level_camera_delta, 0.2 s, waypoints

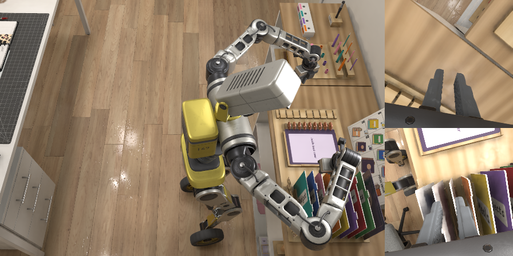R 537 1264 554, 0 98 21, 100 0 -1, 20. L 570 1417 1113, 0 100 0, 92 0 39, 17. Base. Camera 2310, 1 86 51, 100 -1 0

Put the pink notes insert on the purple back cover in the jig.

R504544442483498500500 L509501417486522496495
